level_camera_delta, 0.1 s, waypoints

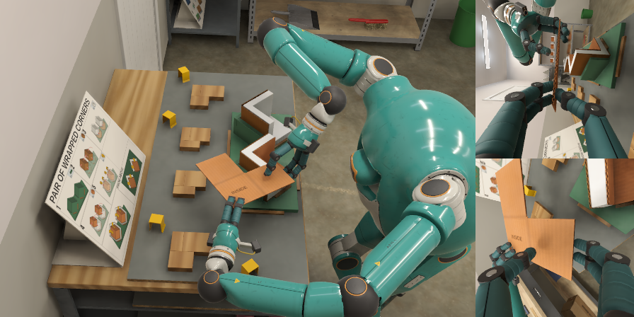R 144 1001 937, -52 79 -33, 67 61 43, 57, tips 0 -38 145, 12 37 147, -12 36 146. L 36 1004 828, 21 0 98, 0 100 0, 0, tips 0 6 145, 12 -7 146, -12 -7 146. Base. Camera 1228, 3 71 70, 100 -4 0

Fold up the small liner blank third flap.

R493489497500500500499t500499500i500500500m500500500 L500500500499499499500t500470479i500524486m500524487 B500500500
